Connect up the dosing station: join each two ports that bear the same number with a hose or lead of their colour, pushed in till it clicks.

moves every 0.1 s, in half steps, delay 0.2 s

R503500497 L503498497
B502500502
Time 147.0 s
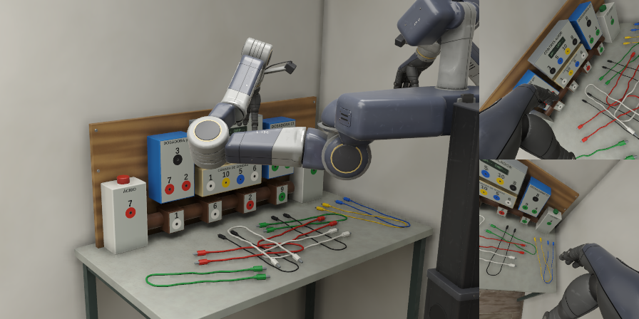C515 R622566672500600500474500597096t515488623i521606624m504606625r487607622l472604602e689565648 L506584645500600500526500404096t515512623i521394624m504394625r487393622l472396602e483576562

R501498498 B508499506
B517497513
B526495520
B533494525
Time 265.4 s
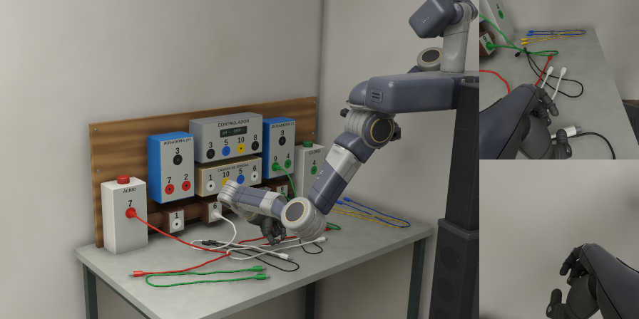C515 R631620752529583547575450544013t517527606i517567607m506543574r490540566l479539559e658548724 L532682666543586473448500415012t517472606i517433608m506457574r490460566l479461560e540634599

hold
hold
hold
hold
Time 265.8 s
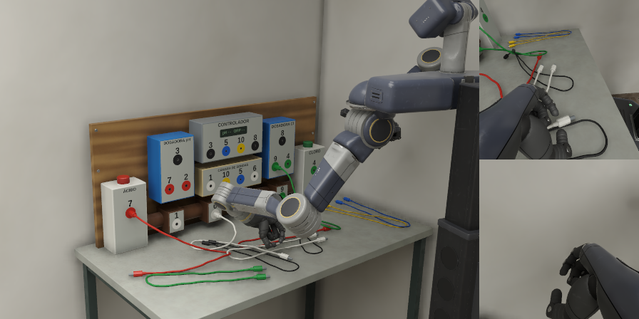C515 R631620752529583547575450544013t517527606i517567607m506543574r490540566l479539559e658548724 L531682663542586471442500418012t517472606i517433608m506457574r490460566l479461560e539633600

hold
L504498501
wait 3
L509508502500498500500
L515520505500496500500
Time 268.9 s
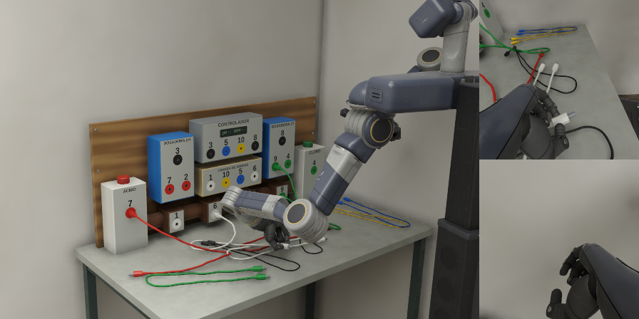C515 R631620752529583547575450543013t517527606i517567607m506543574r490540566l479539559e658548724 L536682668542587475449499414000t518463606i518439608m506457565r490459558l479460553e544636598

L498446551494448510500
L497450556491444511500t502484490i503517490m500498500r499498499l500499499
L497452558492442509500t503481487i504520487
L499452560491442508500t502485491i503516491m500499500e494500510
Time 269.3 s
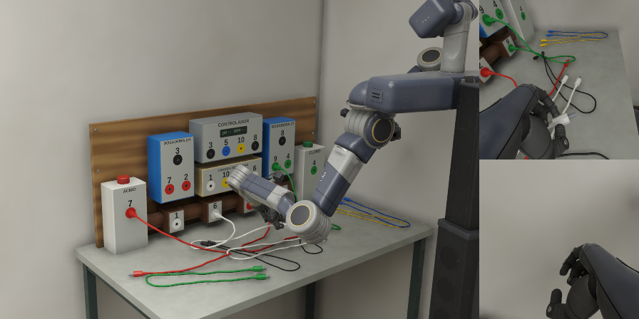C515 R631620752529583547575450543013t517527606i517567607m506543574r490540566l479539559e658548724 L535669678543589485480493402001t518464606i518439608m506456562r490458556l479459551e546637597

L497452558489442507500t502487492i501514492e480494517
L497452558489442507500t502485491i503515491e471492528
L499452560489442507500t502486492i503514492e465488538
L499452560489442504500t502485491i503515491e456480552
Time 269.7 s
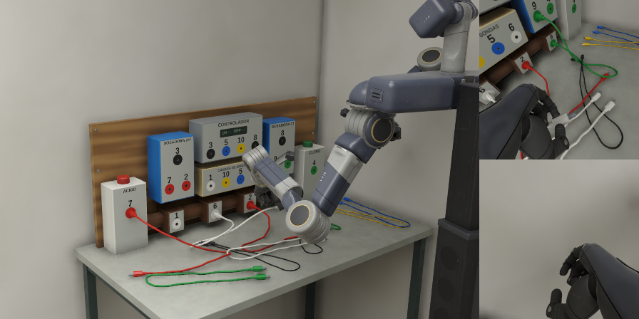C515 R631620752529583547575450543013t517527606i517567607m506543574r490540566l479539559e658548724 L534659691541591496524486404002t518464606i518440608m506455562r490457555l478458550e543636601

L499452560489442501500t503482489i501518489e450472565
L499452560487442500500t503479486i504521486
L499454560489442498500t503477484i505523484
L499460557491442498500t504474481i506525482
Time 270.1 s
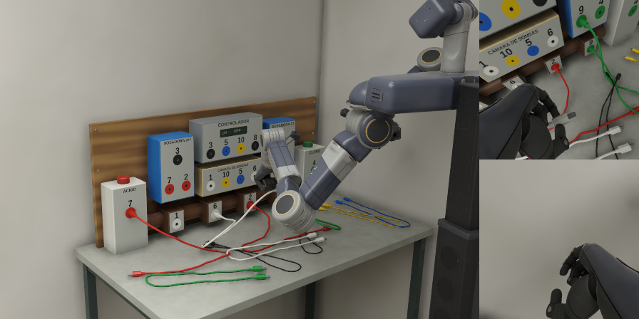C515 R631620752529583547575450543013t517527606i517567607m506543574r490540566l479539559e658548724 L533649705539592505562478424002t518464606i518440608m506455562r490457555l478458550e532631614

L500474550494442498500t504472479i506526480
L501490545498440499500e492484564
L502504538504438501500e504496554
L503516534509438502500t505473479e515508547
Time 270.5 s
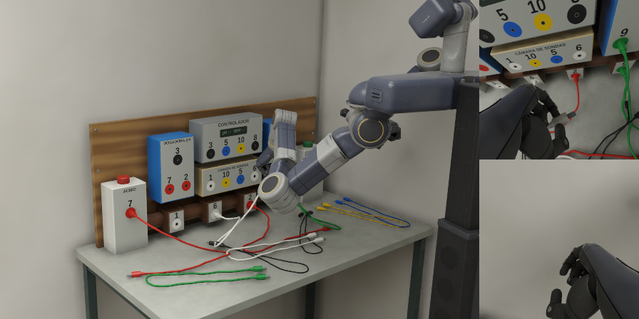C515 R631620752529583547575450544013t517527606i517567607m506543574r490540566l479539559e658548724 L532642718536592516587473459001t518463606i518440607m506455562r490457555l478458550e528625631

L505522534509438502500e521510549
L505522534509438505500t505475481i506525482e524506555
L505522534508438506500t504478484i505522485e526504559
L507522535506438508500t503482488i504519489e528500566
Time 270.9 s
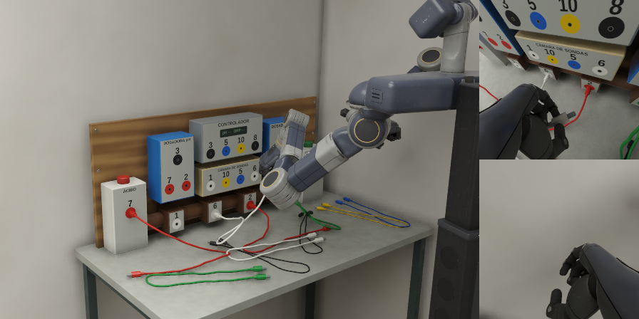C515 R631620752529583547575450543013t517527606i517567607m506543574r490540566l479539559e658548724 L531646726522591535597476501001t518463605i518440608m506455562r490457555l478458550e532627641

L506522536506440508500t502485491i503515492m500500499e530494570
L503520537505444507500t502487492i503513493
L495520540503454505500
L485520545503466505500m500500501
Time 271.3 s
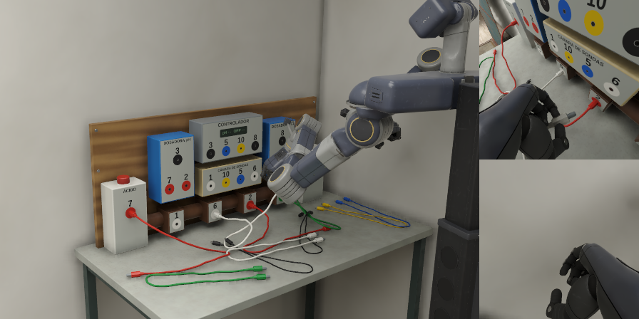C515 R631620752529583547575450543013t517527606i517567607m506543574r490540566l479539559e658548724 L531651735499590544588480543002t518464606i518440608m506455562r490457555l478458550e538626656

L475518545502480504500
L472514542502492501500t504483490i500516490
L474510533t504480488i500519488
L482508521t505478485i502521486
